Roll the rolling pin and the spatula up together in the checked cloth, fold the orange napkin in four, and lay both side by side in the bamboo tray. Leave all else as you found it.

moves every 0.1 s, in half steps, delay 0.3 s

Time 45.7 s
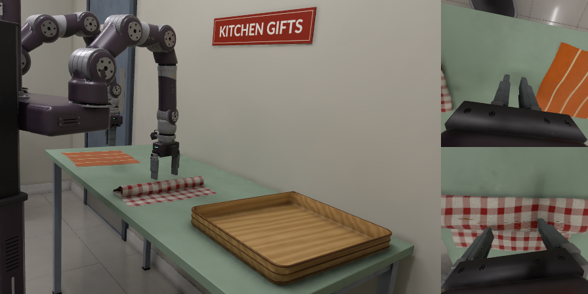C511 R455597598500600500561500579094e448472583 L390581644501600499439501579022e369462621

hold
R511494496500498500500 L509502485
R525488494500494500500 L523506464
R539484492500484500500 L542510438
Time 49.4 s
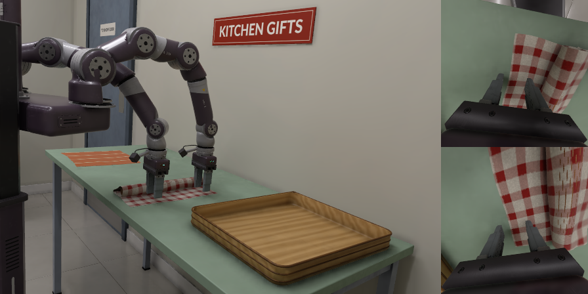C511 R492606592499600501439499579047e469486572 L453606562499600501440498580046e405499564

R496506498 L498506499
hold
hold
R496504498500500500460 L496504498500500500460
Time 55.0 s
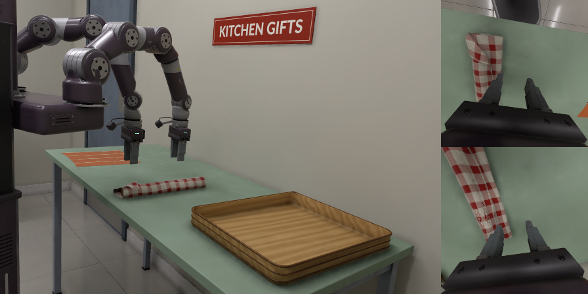C511 R463586627498600502442497582047e442473590 L422586599499600502442497581047e390468589

B511555473
B512560470
B513563468
B513565467
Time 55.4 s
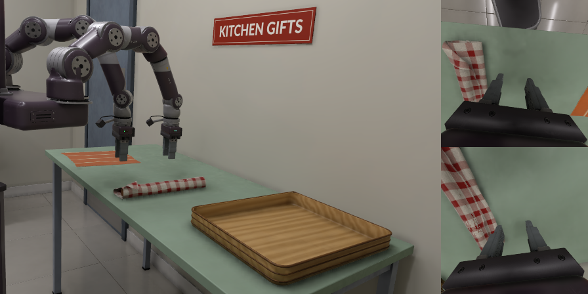C511 R453586633498600502448497586047e431473597 L411586607499600503448497585047e378468600

B513567467
B514569466
B515569466
B515569465
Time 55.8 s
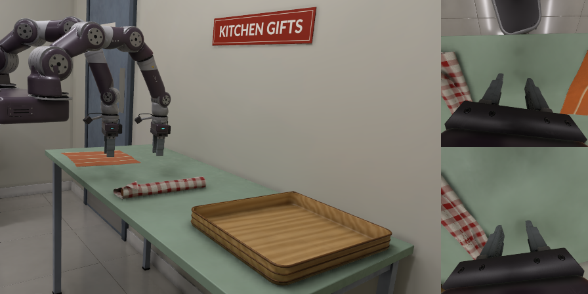C511 R440586642499600502457497590047e415473608 L395586621499600503456497590047e363468616

B514568466
B513565468
B513563469
B512559470
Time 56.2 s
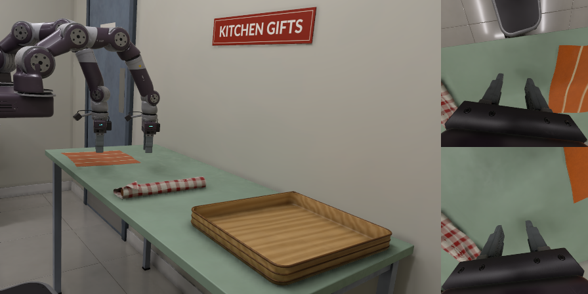C511 R427586654499600502467498594047e399473622 L380586637500600503466497594047e348468635

B511555472
B510550475
B508545478
B507539481
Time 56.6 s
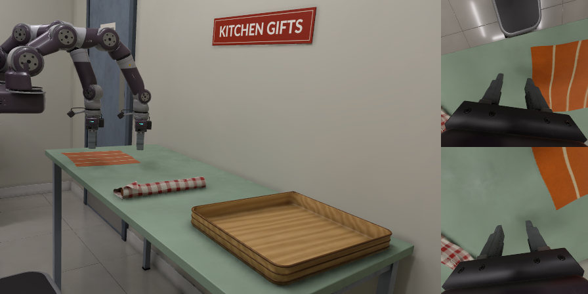C511 R417586665499600502476498597047e385473636 L369586652500600503475497597047e336468654

B506532484
B505525488
B503518491
B502510495
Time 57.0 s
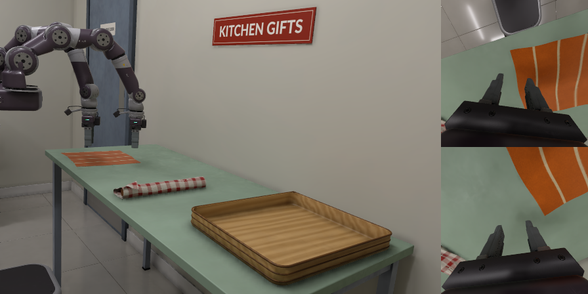C511 R410586673499600502482498598047e376473647 L361586664500600502481498598047e328468669

hold
hold
hold
hold
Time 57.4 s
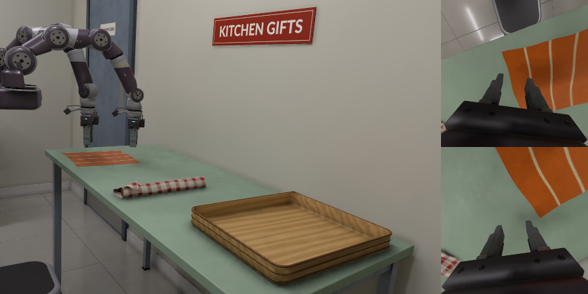C511 R408586676500600502484498599047e373473652 L359586668500600502484498599047e325468675

hold
R489500506500508500500 L495500515500508500500
R481504507500518500500 L492504532500518500500
R471508511498534499500 L488510554500532500500
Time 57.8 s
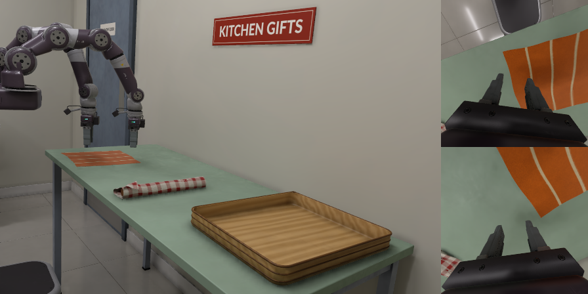C511 R408586676499600503484497599047e373473652 L359586668500600503484497599047e325468675

R458512514498546499500 L484514572498546499500
R452514518500552500500 L481514584498554499500
R450514517500554500500 L482514591500556500500
R450514517499556502500 L482516591500556500500
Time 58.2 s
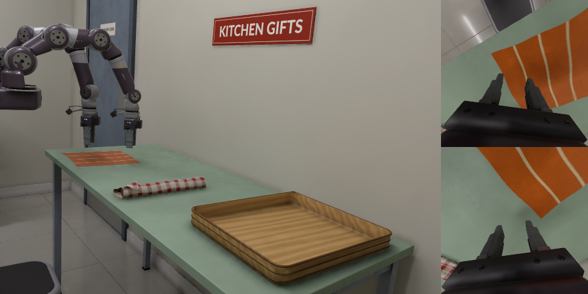C511 R404588677500600502503498600047e372473654 L358588676500600502502498600047e326468679

R450516517499556502500 L480518590500556500500
R452516518500556500500 L483516589502558501500
R450514517500556500500 L483516589502556501500
R450518517499552502500 L481518588500552500500
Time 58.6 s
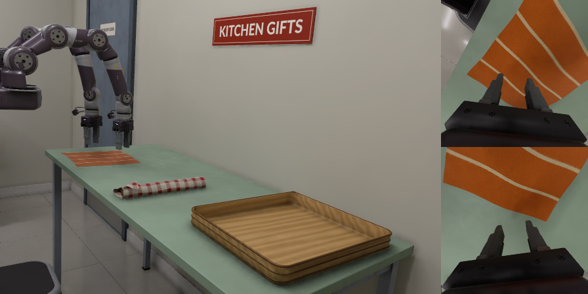C511 R393591681500600501544499590047e368473658 L354592696501600500543500590047e327469693

R453520516500544500500 L483522585500544500500
R458526514500530500500 L485528575503530499500
R464530512500516500500 L487530562503516499500
R474524508 L490524546
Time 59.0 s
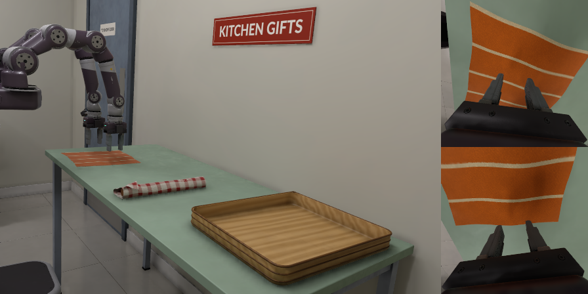C511 R383596685500600500575500566047e363474664 L350596715500600499575501566047e327472708

R485516504 L494516528
R491508500 L497508512
hold
hold
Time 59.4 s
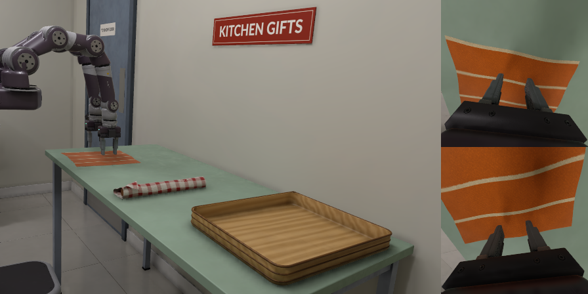C511 R376601687501600500582500557047e360478668 L347602727500600499582500557047e326478718

hold
L498498499
hold
R501498498 L499498497
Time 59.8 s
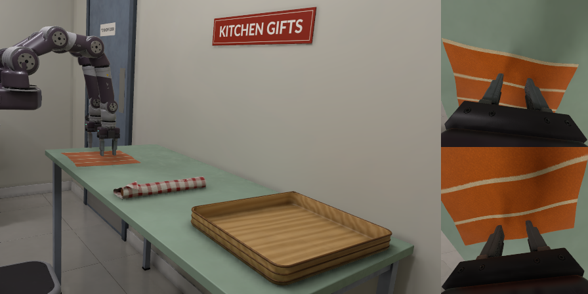C511 R376602687501600500582500557047e360479669 L347603728500600500582500557047e326479719

hold
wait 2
R496508498 L498508499500502500500
R495518496499500502500 L496518498
R495526496 L495526497499500502500
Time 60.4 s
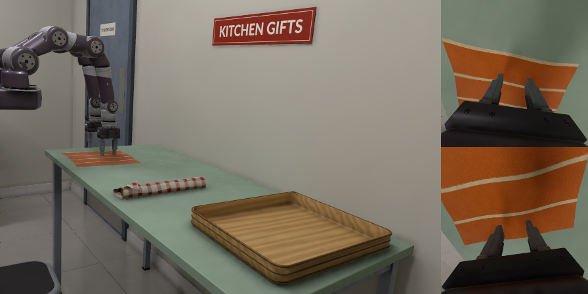C511 R376602687500600500582500557047e360479668 L347603728500600500582500557047e326479719

R495532496 L497530497
R496528498 L497528497
R496520498 L496520498
R496512498 L498512499
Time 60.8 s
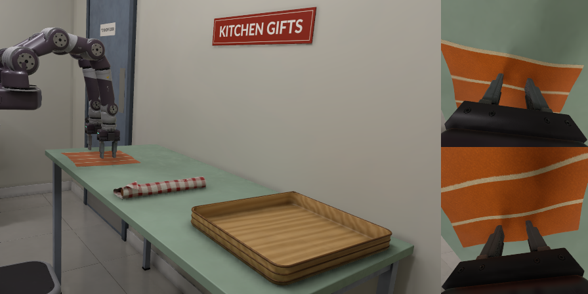C511 R376606686500600499582501557047e361483669 L347606728500600500582501557047e327483720

R498508499 L498508499
hold
hold
R499506497499502502500 L496506498499502502500
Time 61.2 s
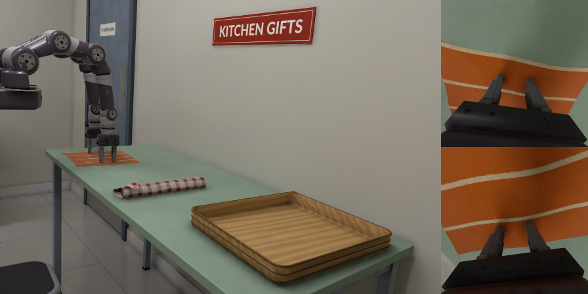C511 R375611686500600500582500557047e361487670 L347611728500600500582500557047e328487720

hold
R497506497499500502500
R497506497499500502490 L496506498499500502490
R496506498499500502490 L496506498499500502490
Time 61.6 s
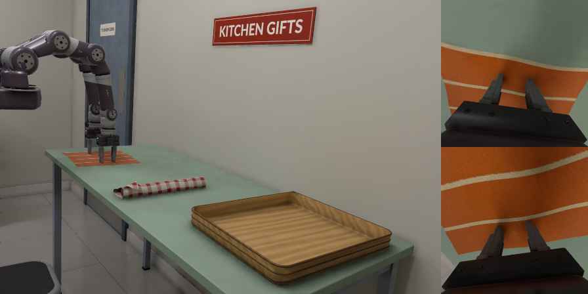C511 R375611686500600500582501557047e361488670 L347611728500600500583501556047e328487720

R496506498499500502490 L496506500499500502490
R496506498499500502490 L494506499499500502490
R495506497499500502490 L495506497497500501490
R495506497499500502490 L495506497497500501490
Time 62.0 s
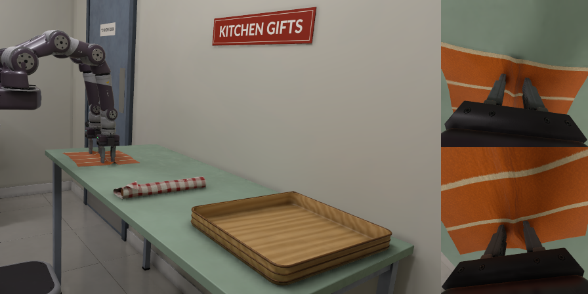C511 R375611687499600500582500557037e361488670 L347611728500600500583501556037e328487720

R495506497499500502490 L495506497499500502490
R496506498499500502491 L495506497499500502491
R497506497499500502494 L495506497499500502492
hold
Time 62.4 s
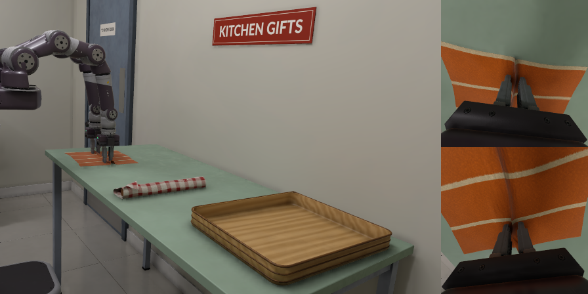C511 R375611687499600500583501556017e361488670 L347611728500600499583501556017e328487720

L495506497499500502495
hold
hold
hold
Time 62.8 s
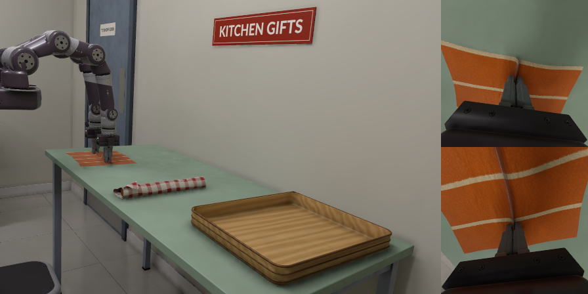C511 R375611687499600500583501557005e361488670 L347611728500600499583501556006e328487720

R495498496 L496498498
R495486496 L496486498
R497464497500500500495 L496464498501500498500
R494444495501500498500 L494444495
R484434488 L484432488
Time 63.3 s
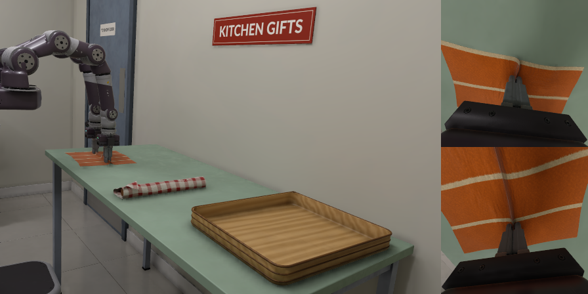C511 R375611686499600500582501557004e361487670 L347611728499600499583501556002e328487720

R477426483 L476426485
R472422480 L472422480
R466422478 L466420478
R463426476 L461424475
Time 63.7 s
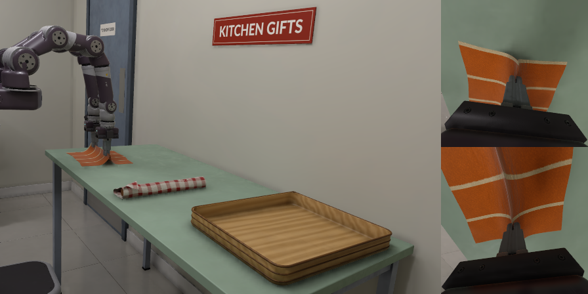C511 R374600685500600500583500556002e359477668 L346600727500600500583500556002e325476718

R460430473 L458430472
R458436472 L458438472
R460444473 L460444473
R468458479 L470458479
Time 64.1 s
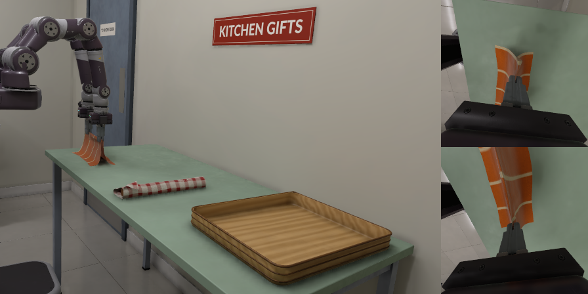C511 R367583680500600500583500556002e352460662 L339583722500600500583500556002e317460714

R480472486 L480474486
R489488495 L490488493
R496496498
hold
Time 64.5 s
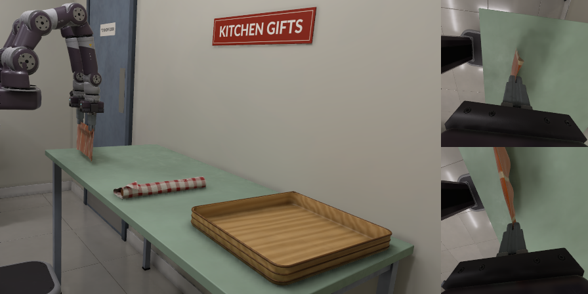C511 R359571675500600500583500556002e345449656 L331571716500600500583500556002e309448709

hold
hold
hold
R498500499
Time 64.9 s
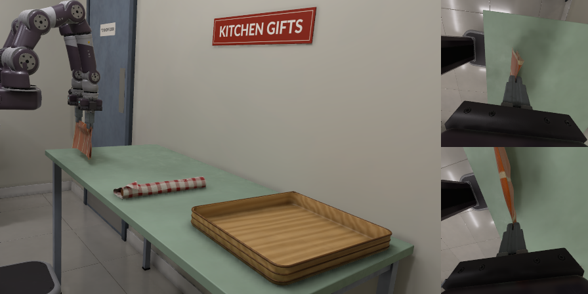C511 R358570674499600500583501556002e343447655 L330570716500600499583501556002e308447709

R498500499 L496500498
hold
L498498499
hold
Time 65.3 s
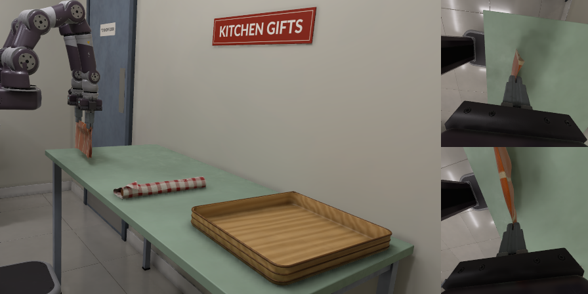C511 R358570674499600500583501556002e343447655 L330570716500600500583501556002e308447709

hold
hold
hold
hold
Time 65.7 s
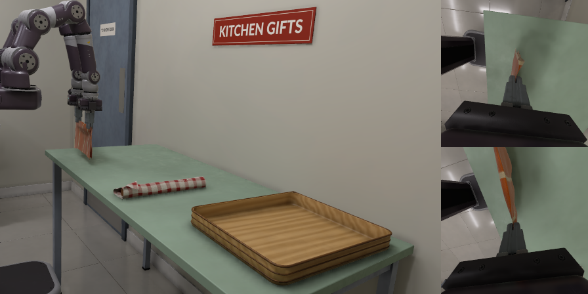C511 R358570674499600500583501556002e343447655 L329570716500600499583501556002e308447709

hold
hold
hold
R506506505 L507506503
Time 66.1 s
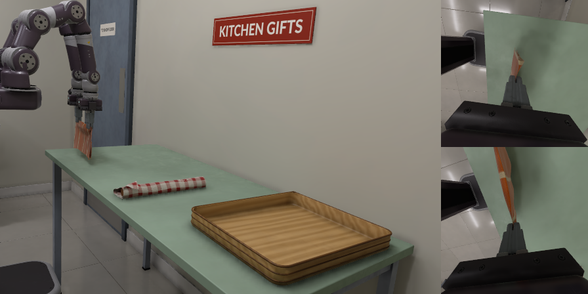C511 R358570674499600500583501556002e343447655 L329570716500600499583501556002e308447709

R516516512501498498500 L517516510501498498500
R529530518 L528530520
R537540526 L537540526
R540546527501500498500 L542546528
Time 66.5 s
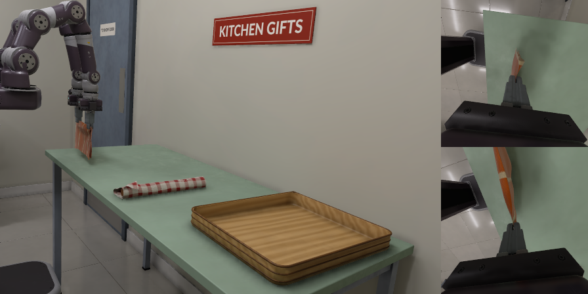C511 R358571675499600500583501556002e344448656 L330571716500600499583501556002e309447709

R540550527 L540550527
R539552525 L538552527
R539550525 L538550527
R537550526 L539550525
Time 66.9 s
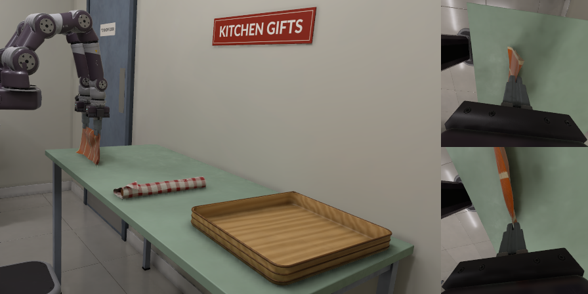C511 R366579680500600500582500557002e350457661 L338579721500600499582501557002e315456713

R537550526 L537548524
R537548524 L537548526
R537546524 L537548526
R535542525 L537542526
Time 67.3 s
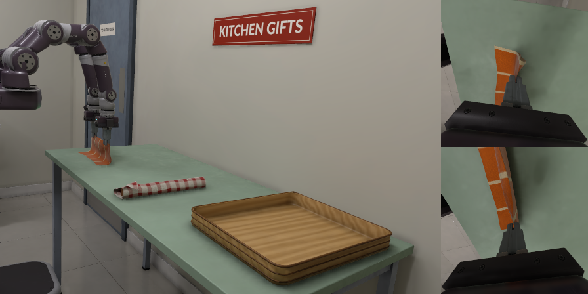C511 R375591686500600500582500557002e357469666 L347591727500600499582501557002e322469718

R533538524 L534536522
R532530521 L532528521
R529520518 L528522520
R522514515 L522514515
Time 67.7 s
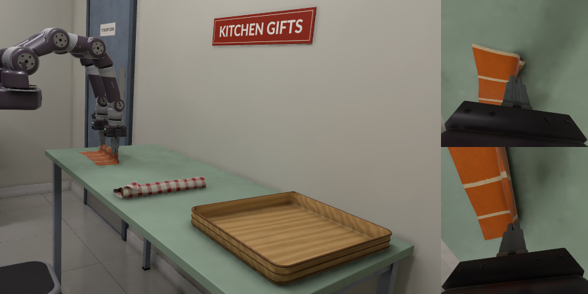C511 R383602692500600500582500557002e362482669 L355602733500600499582501557002e327482721

R514508509501500498513 L514508509503500499513
R505502503 L506502505
R502498501
hold
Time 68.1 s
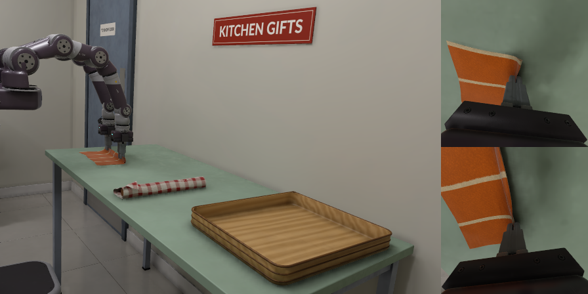C511 R390607697500600500582500557002e364490670 L361607738500600500582500557002e328490723

R500498500500500500515 L498498499500500500515
R505498504 L505498503
R513500510 L515500509
R525500518 L525500518
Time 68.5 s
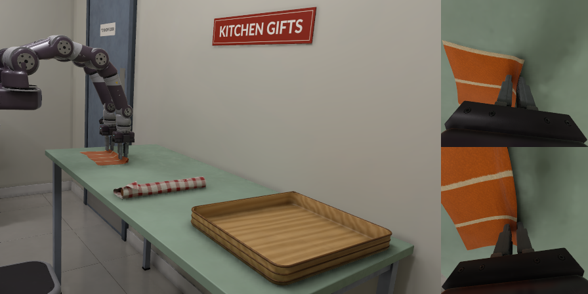C511 R391608697501600500582499557015e365491670 L363608738500600501582499557015e329491723

R532498521 L532498521
R529484518 L527484519
R518468513 L520468514
R510458507 L512458508
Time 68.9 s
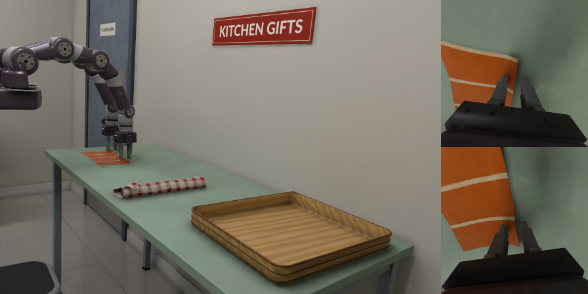C511 R394608700501600500582500557030e366494670 L366608741500600501582500557030e329493724

R504460502 L504460502
R500476500 L498476499
hold
hold
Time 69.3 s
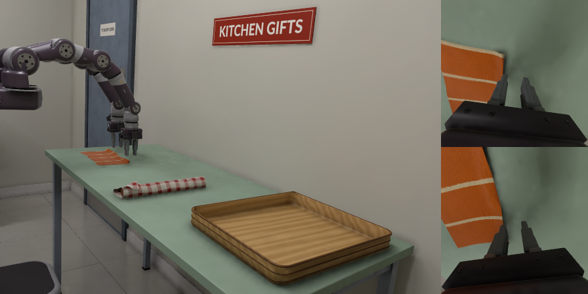C511 R399602703501600500582499557030e366492670 L371602744500600501582499557030e329492725

hold
R487498505500490500500 L487494509500488500500
R473498512500476500500 L469490523498474499506
R453498525500458500500 L448482542498456499500
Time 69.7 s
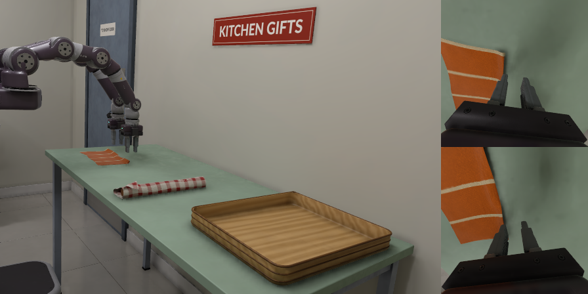C511 R399600703501600500582499557030e366490670 L371600744500600501582500557030e329490725

R438496535500442500505 L429478558500440500512
R429496540500432500500 L420474569500432500500
R424498540500428500503 L416472571500426500511
R424498540500428500500 L414472571499424502500
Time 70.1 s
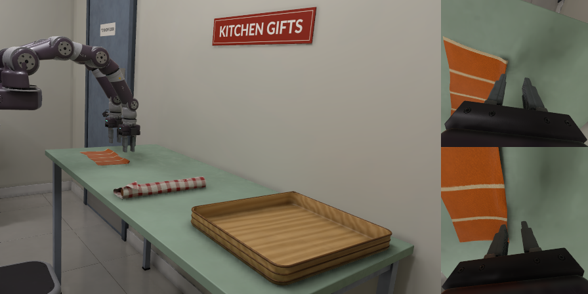C511 R394600706500600500570500571030e363489672 L365598750500600500570500572036e326486729

R427498539500428500503 L414474571499426502512
R427498539499430502500 L416472571499426502500
R424498540499430502503 L416472571499426502512
R426498541502430501500 L418474568501428503500
